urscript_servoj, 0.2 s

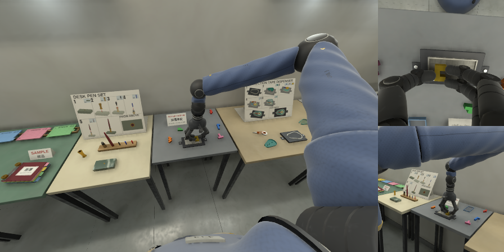R joints 105 38 -119 115 -67 2 77, 678 -195 804, 0 0 -100, 5 100 0, 18, tips 0 -22 159, 15 18 160, -15 18 160. Torso joints 624. Camera 137 -24 1445, 71 -16 -68, -22 -98 0
servoj([1.8261, 0.6655, -2.0790, 2.0049, -1.1744, 0.0361, 1.3477])
rq_move(225)
set_thumb([0.000, -0.022, 0.159])
set_index([0.015, 0.018, 0.160])
set_middle([-0.015, 0.018, 0.160])
set_torso([0.624])

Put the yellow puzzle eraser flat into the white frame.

rq_move(219)
set_thumb([0.000, -0.025, 0.159])
set_index([0.015, 0.020, 0.160])
set_middle([-0.015, 0.020, 0.160])
